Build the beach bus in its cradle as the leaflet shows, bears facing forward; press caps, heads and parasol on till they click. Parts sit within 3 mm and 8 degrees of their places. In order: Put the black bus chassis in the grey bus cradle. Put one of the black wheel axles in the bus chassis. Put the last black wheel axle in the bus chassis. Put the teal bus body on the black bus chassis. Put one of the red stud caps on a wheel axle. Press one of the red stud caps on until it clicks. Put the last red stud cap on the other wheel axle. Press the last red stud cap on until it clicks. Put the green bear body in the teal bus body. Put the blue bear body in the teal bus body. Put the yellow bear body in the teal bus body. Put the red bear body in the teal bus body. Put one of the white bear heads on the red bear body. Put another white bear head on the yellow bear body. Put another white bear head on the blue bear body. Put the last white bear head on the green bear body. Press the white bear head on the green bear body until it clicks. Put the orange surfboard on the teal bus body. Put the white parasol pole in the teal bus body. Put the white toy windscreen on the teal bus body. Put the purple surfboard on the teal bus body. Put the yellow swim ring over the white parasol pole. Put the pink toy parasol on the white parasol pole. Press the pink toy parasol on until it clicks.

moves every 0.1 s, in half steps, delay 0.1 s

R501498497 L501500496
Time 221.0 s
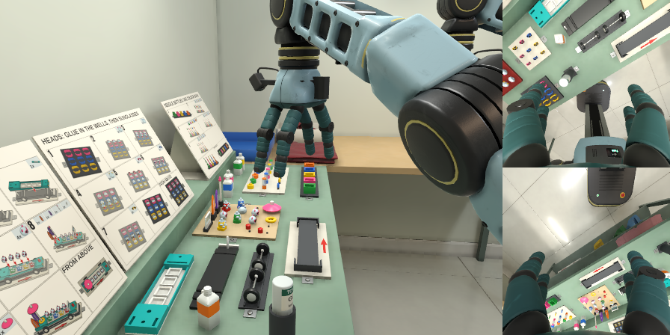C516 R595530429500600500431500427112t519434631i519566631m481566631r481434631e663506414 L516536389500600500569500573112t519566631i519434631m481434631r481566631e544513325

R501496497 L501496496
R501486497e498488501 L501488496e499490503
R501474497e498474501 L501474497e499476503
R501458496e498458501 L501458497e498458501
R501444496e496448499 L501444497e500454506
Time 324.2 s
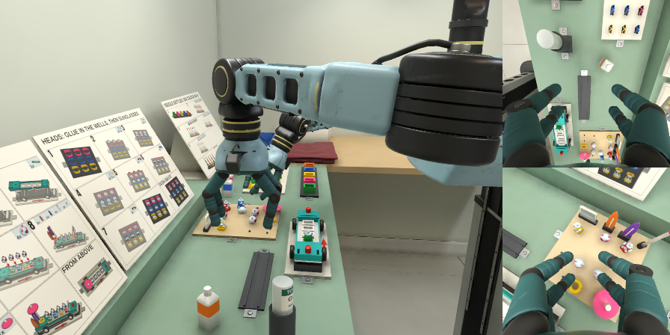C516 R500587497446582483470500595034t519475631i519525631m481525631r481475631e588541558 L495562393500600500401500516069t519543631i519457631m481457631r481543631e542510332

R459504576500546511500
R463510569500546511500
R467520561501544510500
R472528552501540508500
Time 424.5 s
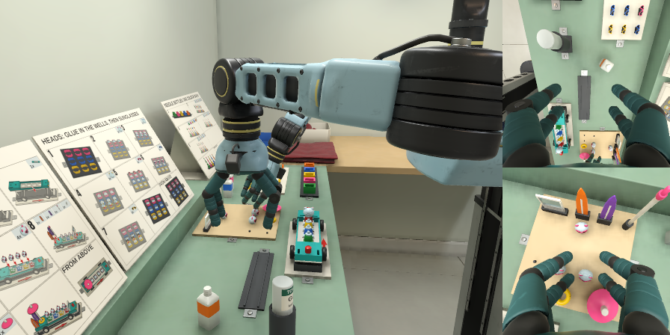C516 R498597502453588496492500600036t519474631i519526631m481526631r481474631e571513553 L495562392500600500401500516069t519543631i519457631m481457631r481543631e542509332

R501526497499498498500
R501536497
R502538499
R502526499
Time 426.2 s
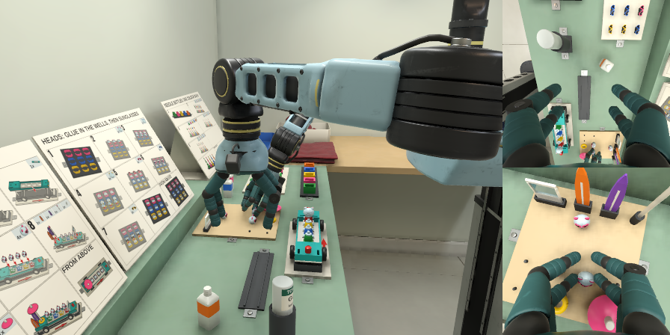C516 R498604502454588495491500600014t518484630i519515630m481519631r481480631e569516552 L495562392500600500401500516069t519543631i519457631m481457631r481543631e542509332

Rm500496500r500505500
Ri500501500m500496499
Rm500495499r500505499
Rr500506499
R502494499500498500500m500494499
R506482498500496500500m500494498r500506498
R508466493500488500500r500507498
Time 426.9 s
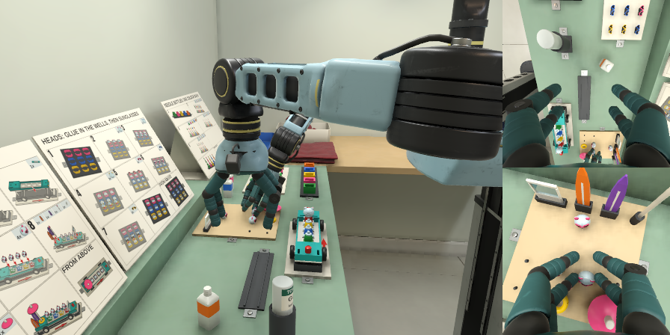C516 R498602501454589495489500599018t519483631i519517631m481519632r481481632e569516552 L494562392500600500401500516069t519543631i519457631m481457631r481543631e542509332

R514454485500478500500m500493498
R519446476500466500500m500493498r500507497
R522440473500458500500m500492498e528484518
R526438467500454500500r500508497
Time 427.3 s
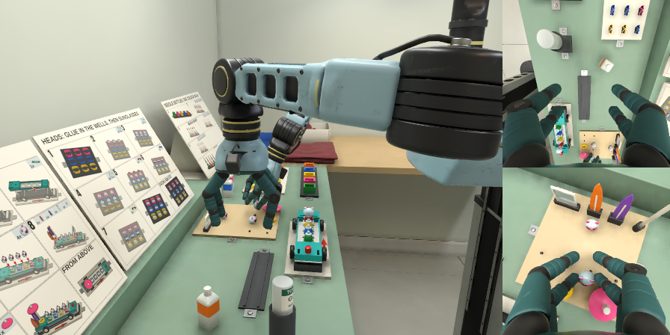C516 R501594498455588488474500596018t519483631i519517631m481519632r481481632e573512555 L495562392500600500401500516069t519543631i519457631m481457631r481543631e542509332

R530442464500452500500m500492497
R534452458500452500500m500491497
R536462453498450501500
R539472448498450501500m500491497r500509497
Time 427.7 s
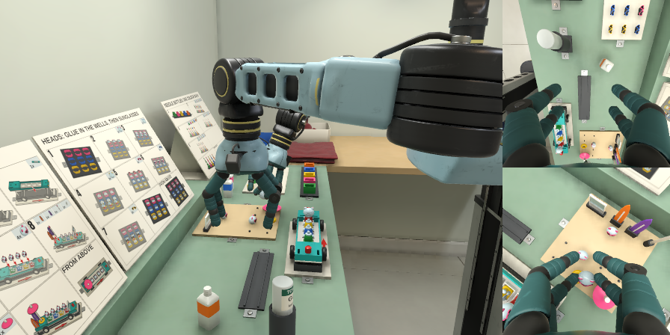C516 R506586491460588476448500585018t519483631i519517631m481519632r481481631e577509557 L495562393500600500401500516069t519543631i519457631m481457631r481543631e542509332

R542482445498450501500
R544490440500452500500m500490497
R546496439500452500500r500510497
R547498436499452498500
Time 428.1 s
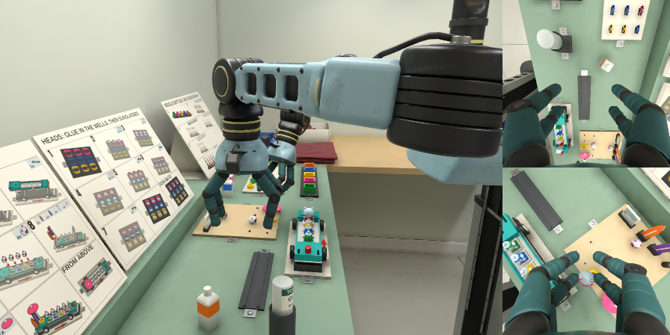C516 R513583481468588466426499567018t519483631i519517631m481519632r481481631e576509556 L495562393500600500401500516069t519543631i519457631m481457631r481543631e542509332

R549500436499450498500m500489497
R549500436499450498500m500489496e472496480
R549500436500450500500r500511496e468496477
R549498436498452501500m500489496e468496475
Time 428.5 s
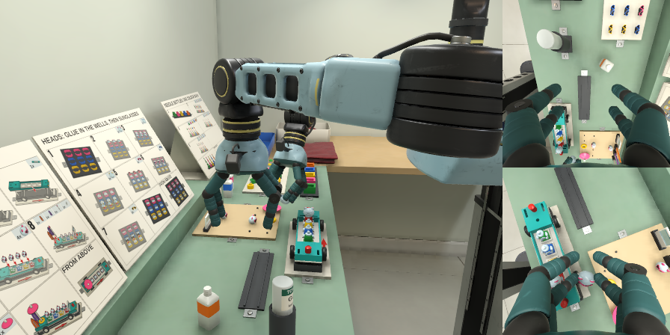C516 R521584470480589458410500544018t519483631i519517631m481518631r481481631e572508553 L495562392500600500401500516069t519543631i519457631m481457631r481543631e542509332

R549498436498452501500m500489496
R548500438498452501500m500488496r500512496
R545500441500452500500
R540502445499454498500
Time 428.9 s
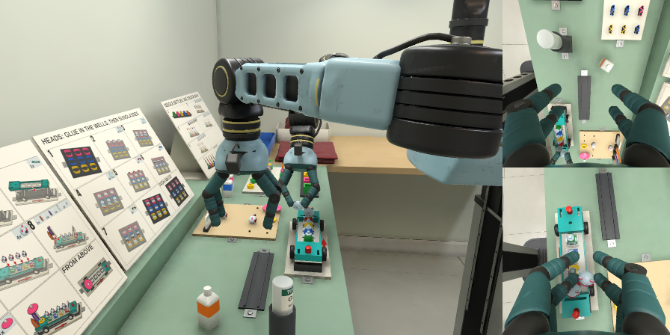C516 R529584459492588454401499517018t519483631i519517631m481518631r481481631e566508549 L495562392500600500401500516069t519543631i519457631m481457631r481543631e542509332

R537506450499456498500
R532510459497462499500m500487496r500513496
R528516466498470501500
R519514476498480501500m500487495
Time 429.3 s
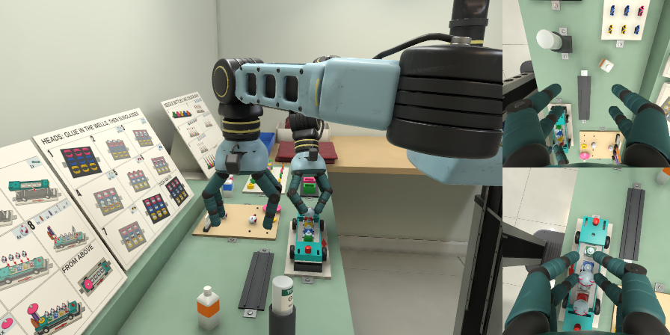C516 R535585452503588453400500494018t519483631i519517631m481518631r481481631e561510544 L495562392500600500401500516069t519543631i519457631m481457631r481543631e542509332

R512510487r500513495
Rr500514495
Rm500487495
Rm500486495
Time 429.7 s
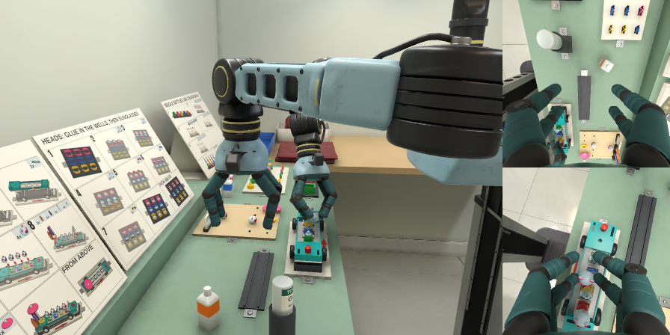C516 R536587450505588453401500489018t519483631i519517631m481518631r481481631e559512543 L495562392500600500401500516069t519543631i519457631m481457631r481543631e542509332

hold
R501498504r500515495
R499498520
R496498537r500515494
R496500548m500485495
R497502546r500516494
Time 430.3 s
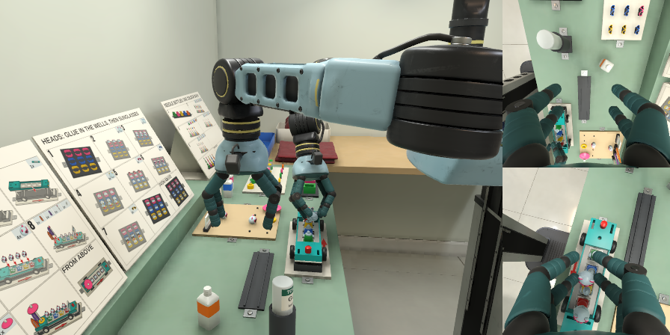C516 R535586454505588453401500489018t519483631i519517631m481518631r481482631e562512546 L495562392500600500401500516069t519543631i519457631m481457631r481543631e542509332

R498504530502500499500
R501508515
R502510506
R503512501m500484494r500516494
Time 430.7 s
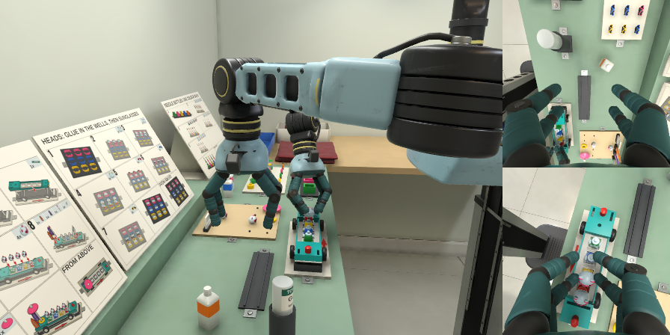C516 R535587459505588453401500489018t519483631i519517631m481518631r481482631e565513548 L495562392500600500401500516069t519543631i519457631m481457631r481543631e542509332

R502510499
R502508499
R502506499m500483494r500517494
hold
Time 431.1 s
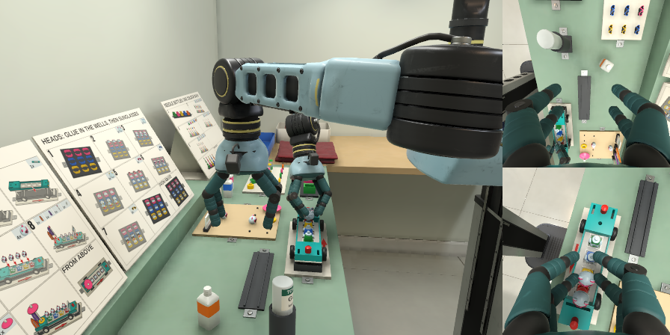C516 R535589459505588454401501489018t519483631i519517631m481518631r481482631e564513548 L495562392500600500401500516069t519543631i519457631m481457631r481543631e542509332

hold
hold
hold
Rm500482494
R502506499r500518493
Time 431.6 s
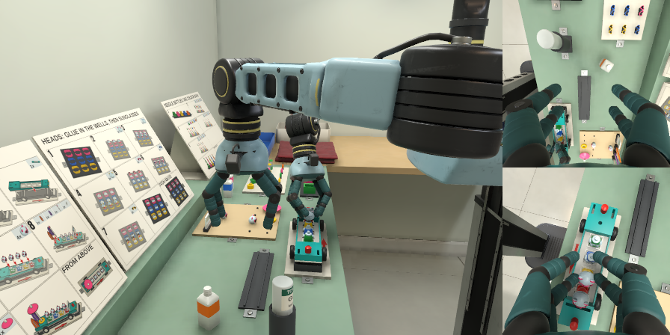C516 R535589458505589454401501489018t519483631i519517631m481518631r481482631e564513548 L495562392500600500401500516069t519543631i519457631m481457631r481543631e542509332

R502508499m500482493
R502512499
R502514499e494500494
R502516499
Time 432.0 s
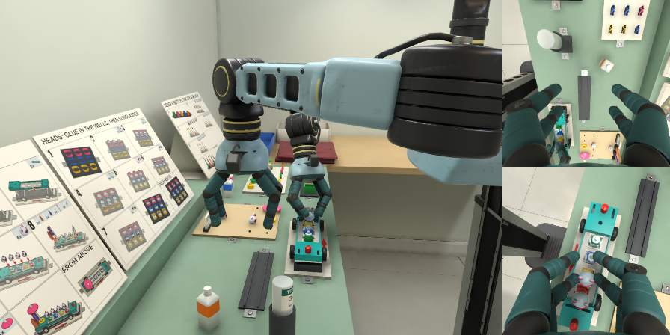C516 R535590458505589454401500489018t519483631i519517631m481518631r481482631e564514548 L495562392500600500401500516069t519543631i519457631m481457631r481543631e542509332

R502516499r500519493
Rm500481493
hold
hold
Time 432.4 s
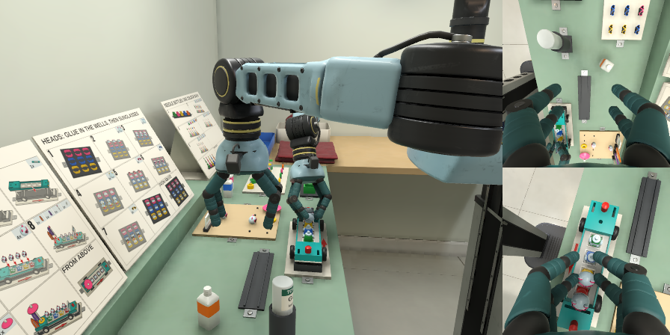C516 R535591458505589454401500489018t519483631i519517631m481518631r481482631e563513547 L495562392500600500401500516069t519543631i519457631m481457631r481543631e542509332

R503504501
R503500501t500494500i500506500m500487495r500514494
Rt500485500i500515500m500497497r500503496
Rm500500497r500500497
Rm500502498r500498498
Rm500504499r500496499
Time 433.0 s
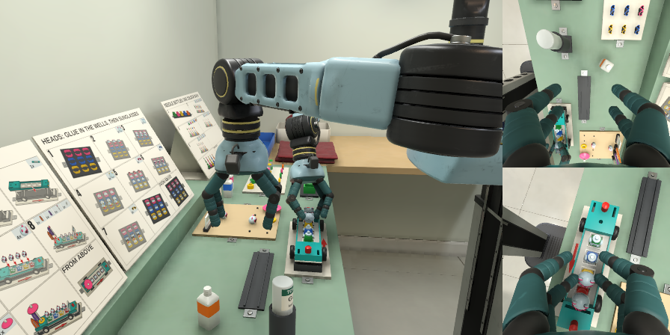C516 R535591458506589454401501489044t519470631i519529631m481520629r481480629e564513547 L494562392500600500401500516069t519543631i519457631m481457631r481543631e542509332

Rm500506500r500494500
Rm500508501r500491502
Rm500509502r500491502
Rr500493502
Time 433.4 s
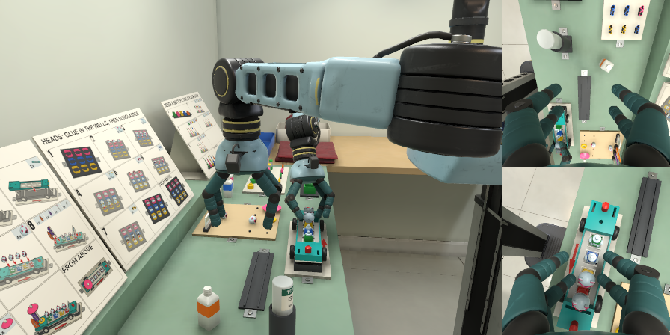C516 R535591458506588454401501489047t519468631i519532631m481528630r481472630e564513547 L495562392500600500401500516069t519543631i519457631m481457631r481543631e542509332

hold
hold
R501480502
R499462503500502500500
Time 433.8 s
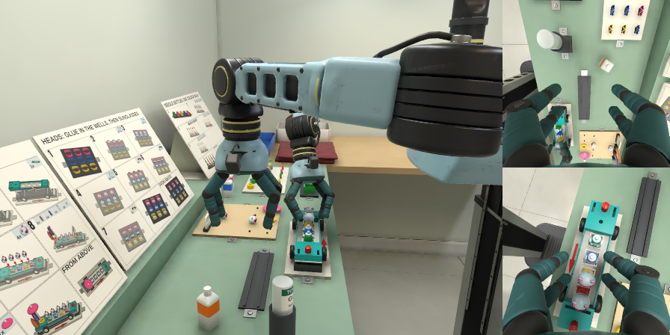C516 R535590458506588454401501489047t519468631i519532631m481531631r481468631e564513548 L495562392500600500401500516069t519543631i519457631m481457631r481543631e542509332

R489454510500512500500
R480460520500522500500t500505500i500495500m500495500r500505500
R473472525500532500500
R471484525500540500500t500505500i500495500r500505500
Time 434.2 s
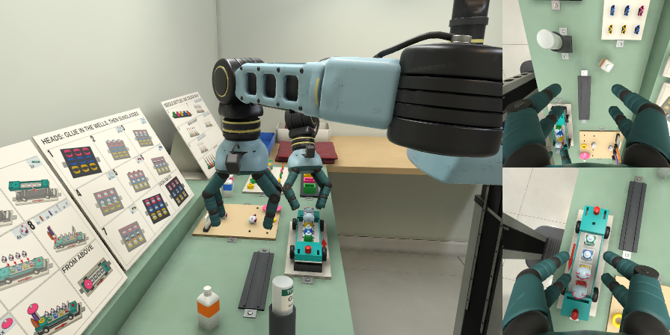C516 R532583461501588453400501500041t519472631i519529631m481529631r481471631e567510550 L495562392500600500401500516069t519543631i519457631m481457631r481543631e542509332

R469494526500544500500t500504499i500495499m500495499r500505499
R466498529501546502500t500508498i500488497m500488497r500512497
R465498532501546502500t499500500i500499500m500499500r500501500e517488511
R461498533501546502500t500498501m500503501r500497501e513488508
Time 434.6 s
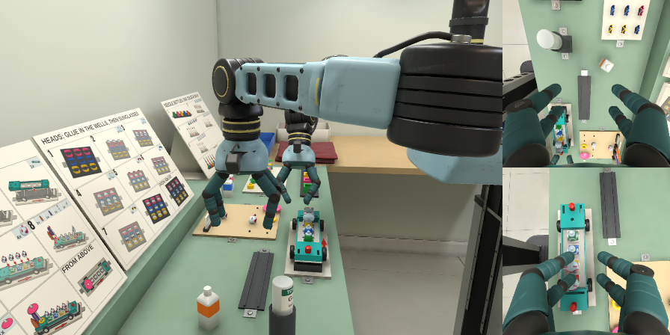C516 R526583466489589455403500525027t519478630i519521630m481521630r481479630e570509552 L495562392500600500401500516069t519543631i519457631m481457631r481543631e542509332

R459498534501546502500t500496501e510488505
R457498534500546500500i500503501
R457500534500546500500r500499500
R455500535500546500500
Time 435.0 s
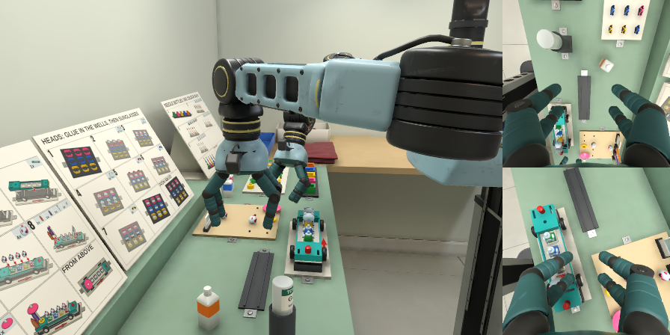C516 R518582472477588459413501550035t518474631i519526631m481526631r481474631e572507553 L495562392500600500401500516069t519543631i519457631m481457631r481543631e542509332

R455500535501546502500
R457500534501546502500
R459502534501546502500
R460506531501546502500
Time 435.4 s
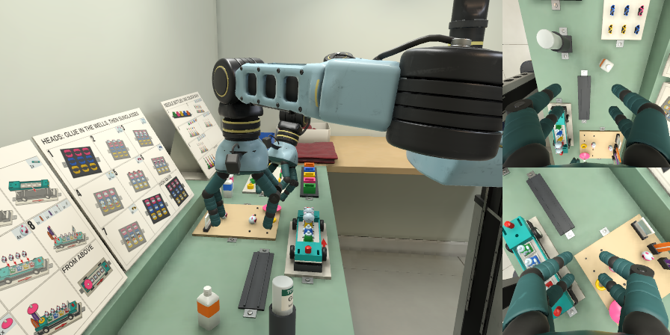C516 R510583477467588467430500571036t518474631i519526631m481526631r481474631e571507553 L495562392500600500401500516069t519543631i519457631m481457631r481543631e542509332

R462510531501546502500
R465516527501546502500e483504489
R467522527501546502500e480504486
R470528523500546500500
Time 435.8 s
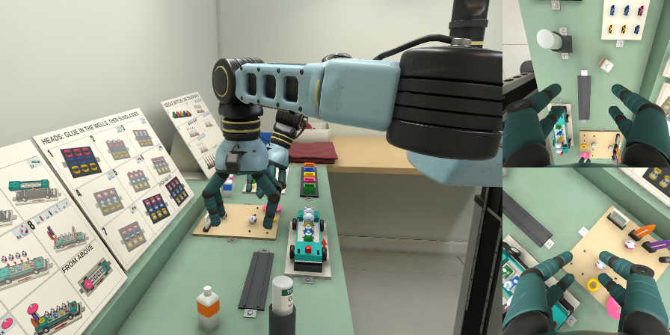C516 R503585483459588477451500587036t518474631i519526631m481526631r481474631e569508552 L495562392500600500401500516069t519543631i519457631m481457631r481543631e542509332

R472534523500546500500
R473536520500546500500
R477540519501542502500
R482538515501538502500
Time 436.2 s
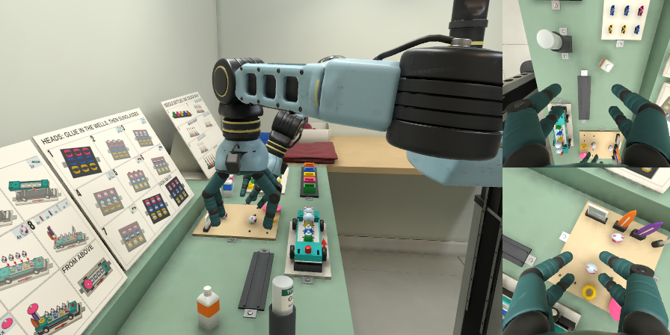C516 R498591486455588488476500597036t518474631i519526631m481526631r481474631e565511549 L495562392500600500401500516069t519543631i519457631m481457631r481543631e542509332

R487532511501532502500
R492524507501524502500
R496514506
R499506503500506500500
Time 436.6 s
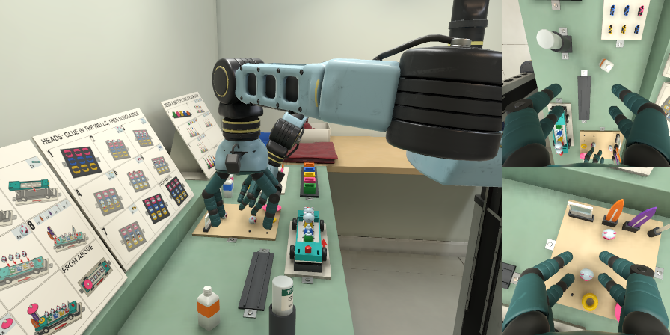C516 R496596488453588496491500600036t518474631i519526631m481526631r481474631e562514546 L495562392500600500401500516069t519543631i519457631m481457631r481543631e542509332

hold
hold
hold
R503514501
R504528501
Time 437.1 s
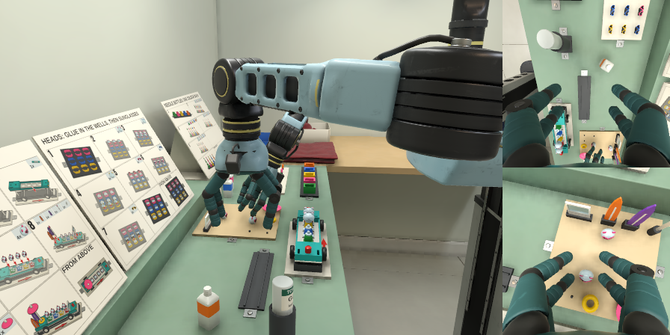C516 R496597488453588496492500600036t518474631i519526631m481526631r481474631e562515546 L495562392500600500401500516069t519543631i519457631m481457631r481543631e542509332

R504538501
R502538499
R502526499
hold
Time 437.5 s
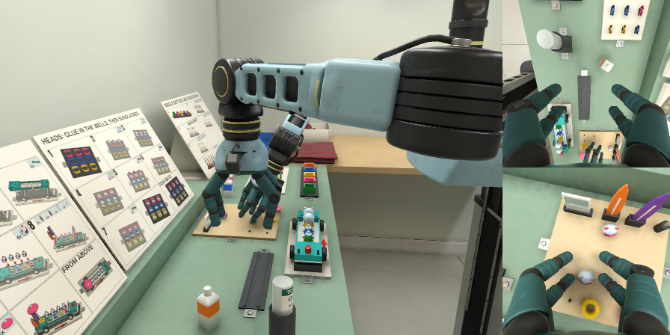C516 R496603488453588496492500600036t518474631i519526631m481526631r481474631e561518545 L495562392500600500401500516069t519543631i519457631m481457631r481543631e542509332

hold
Rt500505500i500495500m500495500r500505500
hold
Rt500505500i500495500m500495500r500505500
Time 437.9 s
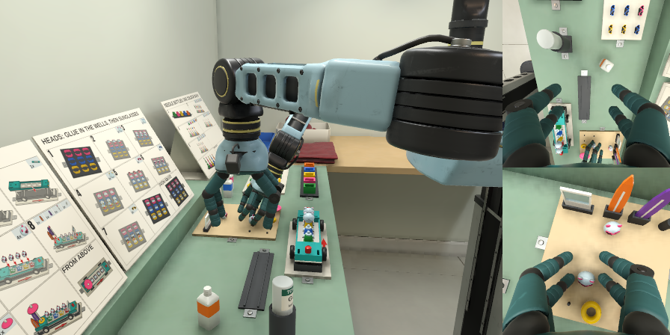C516 R496604488453588496492500600031t518476631i519524631m481524631r481476631e561519545 L495562392500600500401500516069t519543631i519457631m481457631r481543631e542509332

Rt500505500i500495500m500495500r500505500
Rt500501500i500499500m500499500r500501500
Rt500503498i500494498m500494498r500506498
Rt500506498i500490497m500490497r500510497
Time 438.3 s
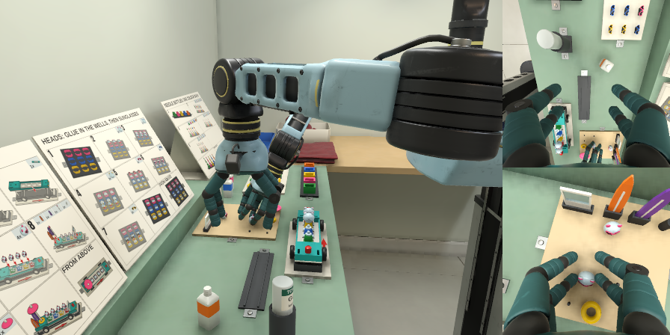C516 R496604488453588496492500600023t518481631i519519631m481520631r481480631e561519545 L495562392500600500401500516069t519543631i519457631m481457631r481543631e542509332

Rt500507498i500488496m500487496r500513496
Rm500488496
hold
Ri500499499
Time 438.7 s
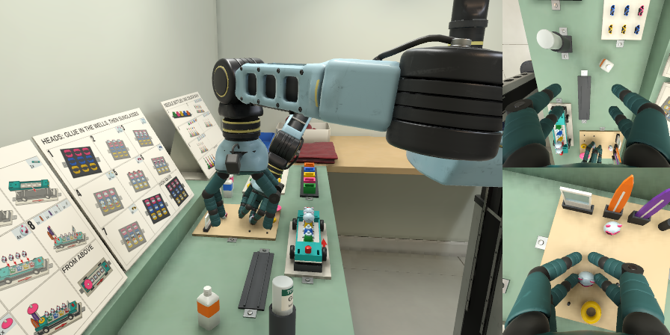C516 R496604488453588496492500600004t518487629i519508627m481519631r481481631e561519545 L495562392500600500401500516069t519543631i519457631m481457631r481543631e542509332

Rt500495503i500509504m500498501r500502501
Rt500495502
hold
Rm500496499
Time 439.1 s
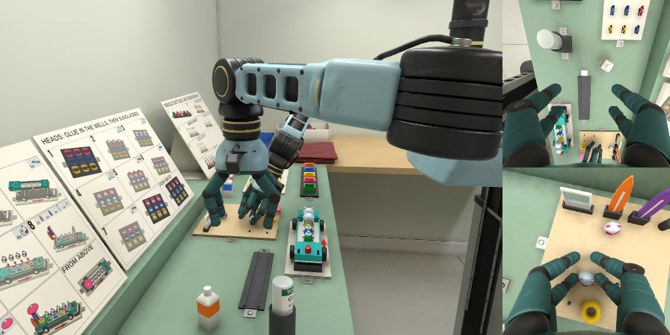C516 R496603488453588496492500600016t518483631i519515631m481520632r481481632e561518545 L495562392500600500401500516069t519543631i519457631m481457631r481543631e542509332

Rr500504499
Ri500501500m500495499
R502494499502498499500m500495499r500505499
R503482497502496499500
R508468493500488500500m500494498r500506498e504476505 Le497500503
R514456486501478502500
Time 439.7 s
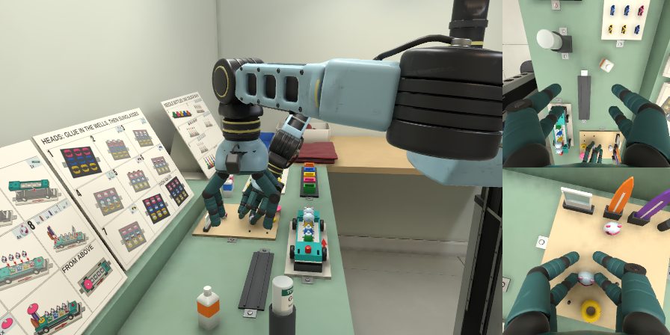C516 R496602488454589496491499600018t518483631i519517631m481519632r481481632e561517545 L494562392500600500401500516069t519543631i519457631m481457631r481543631e542509332

R520448480501466502500m500493498
R524442477500458500500r500507498
R526440472500454500500m500493498
R528444466499452498500
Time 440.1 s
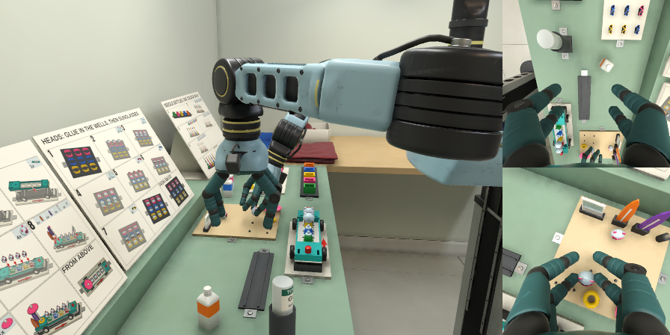C516 R499593484455588488472499596018t518483631i519517631m481519632r481481632e565511548 L495562392500600500401500516069t519543631i519457631m481457631r481543631e542509332

R533452463500452500500m500492497r500508497
R536460459497452499500
R539470454498452501500
R542480451500452500500m500491497r500509497e498484494
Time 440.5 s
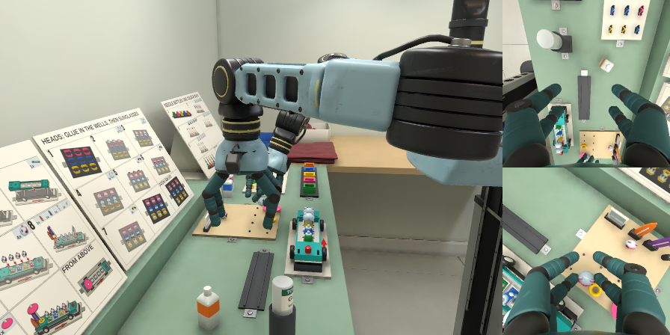C516 R505585477461588474444499583018t518483631i519517631m481519631r481481631e567507550 L495562392500600500401500516069t519543631i519457631m481457631r481543631e542509332

R544488446500452500500
R546494443499452498500
R547498443499452498500r500510497
R549500442499450498500m500490497
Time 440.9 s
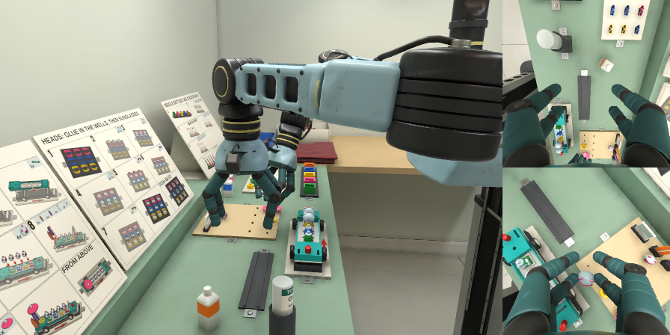C516 R513584467470588464423499564018t518483631i519517631m481519631r481481631e565506548 L495562392500600500401500516069t519543631i519457631m481457631r481543631e542509332

R549500442500450500500
R549498442498452501500
R549498440498452501500r500511497
R549500442497452499500m500489497
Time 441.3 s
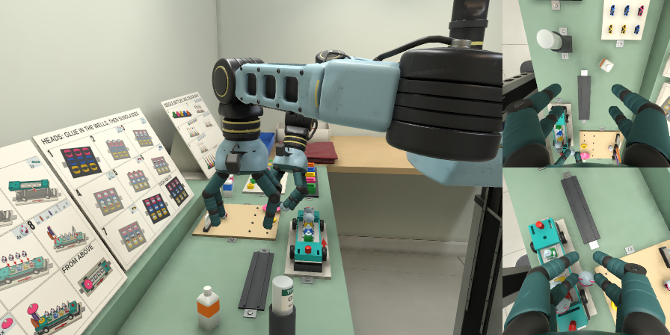C516 R520584459479588458410499543018t518483631i519517631m481519631r481481631e562506545 L495562392500600500401500516069t519543631i519457631m481457631r481543631e542509332

R547500443499452498500e473502472
R546502445500452500500r500511496
R541502449500454500500r500512496
R537506455498458501500m500488496
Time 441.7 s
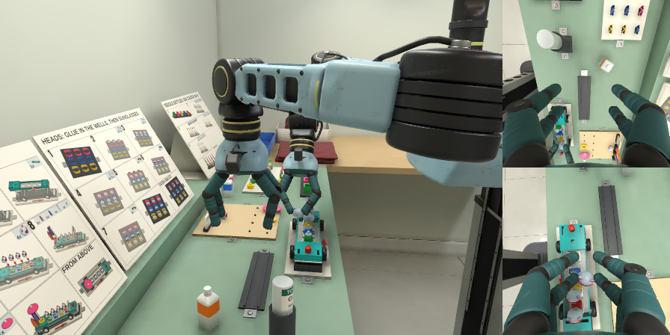C516 R529584448494589454401499512018t518483631i519517631m481519632r481482631e557507540 L495562392500600500401500516069t519543631i519457631m481457631r481543631e542510332

R531510463497464499500
R530516470499470498500
R520514478500480500500r500513495
R512508487m500487496
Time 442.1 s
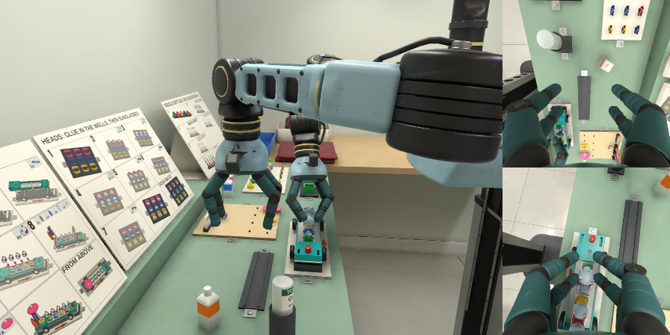C516 R533586442503588453400500494018t518483631i519517631m481519632r481482631e554510535 L495562392500600500401500516069t519543631i519457631m481457631r481543631e542510332

hold
hold
Rm500486495
Rr500513495
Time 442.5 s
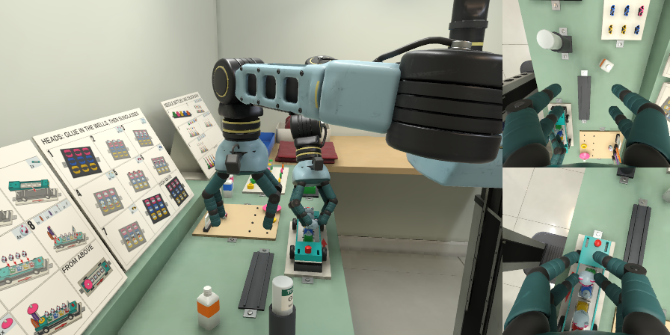C516 R534587441503588453400500492018t518483631i519517631m481519632r481482631e553510535 L495562392500600500401500516069t519543631i519457631m481457631r481543631e542510332

R502500506
R501498521r500514495
R501498538499502498500m500485495
R500498547499504498500
R500502547
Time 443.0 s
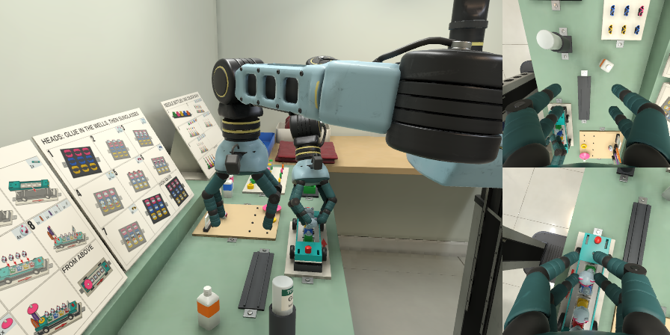C516 R534586446503588453400500493018t518483631i519517631m481518632r481482631e556511539 L495562392500600500401500516069t519543631i519457631m481457631r481543631e542510332

R501506532m500485494
R502510516m500484494
R502510506r500515495
R503510501
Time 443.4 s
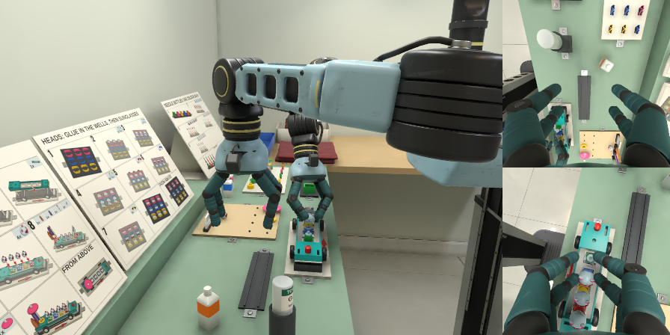C516 R533588450503588453400500494018t518483631i519517631m481518631r481482631e559512542 L495562392500600500401500516069t519543631i519457631m481457631r481543631e542510332

R502510499
R502510499m500484494
hold
Rr500516494
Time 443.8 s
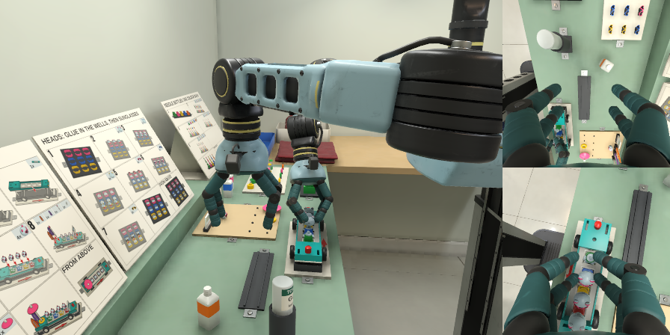C516 R533589450503588453400500494018t518483631i519517631m481518631r481482631e558512542 L495562392500600500401500516069t519543631i519457631m481457631r481543631e542510332

hold
Rm500483493
hold
Rr500517494
hold
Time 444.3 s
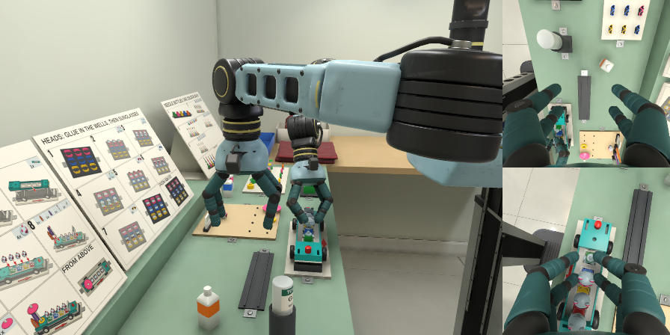C516 R533589450503588453400500494018t518483631i519517631m481518631r481482631e558512541 L495562392500600500401500516069t519543631i519457631m481457631r481543631e542510332

hold
R503504501
R503508501
R502510499r500518493
R502512499m500483494
R502514499m500482494e493498492
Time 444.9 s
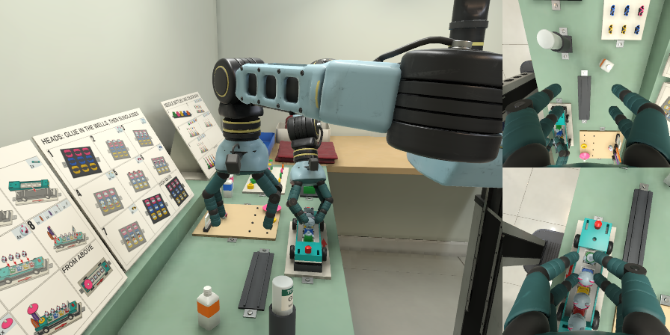C516 R533589450503588453400500494018t518483631i519517631m481518631r481482631e558512541 L495562392500600500401500516069t519543631i519457631m481457631r481543631e542510332

R502516499r500518493e493500492
R502516499r500519493e497506497
Re497508497
hold
